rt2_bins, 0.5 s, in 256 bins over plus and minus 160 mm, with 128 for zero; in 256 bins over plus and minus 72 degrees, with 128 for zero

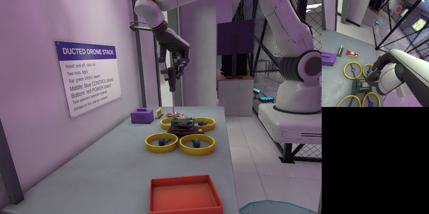R 573 70 1143, 2 1 -100, -47 -88 -2, 42, tips 21 35 177, 34 99 178, 9 98 178, -14 57 94, -30 56 85. Base. Camera 383 887 1215, 28 -93 -25, -96 -27 -8

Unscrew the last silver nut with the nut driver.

0 128 129 128 129 128 84 200 128 131 128 128 125 128 128 125 128 128 128 128 128 128 128 128 128 128
